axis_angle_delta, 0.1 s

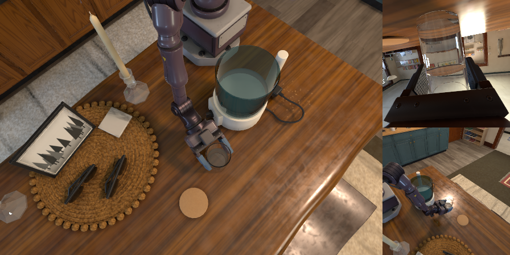R 333 365 84, 10 90 -42, -99 11 0, 70. Camera 462 451 743, -20 -30 -93, -72 69 -6

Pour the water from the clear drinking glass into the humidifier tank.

position: 0.0 0.0 0.4; rotation: 0.00 0.00 1.00 0.5; gripper: 6.0
